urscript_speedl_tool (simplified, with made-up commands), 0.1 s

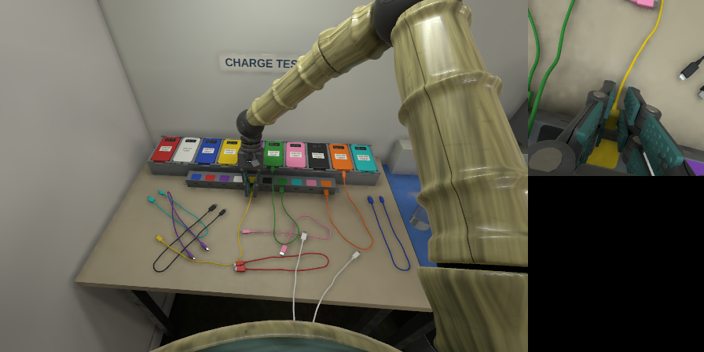R -43 652 595, -1 96 -29, -100 1 7, 14. Base. Camera 1496, 0 70 71, 100 0 0

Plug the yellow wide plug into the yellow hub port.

speedl(in_tool([-0.070, -0.004, -0.014, 0.00, 0.00, 0.00]), a=5)
rq_move(255)
set_base([0.000, 0.000, 0.00])
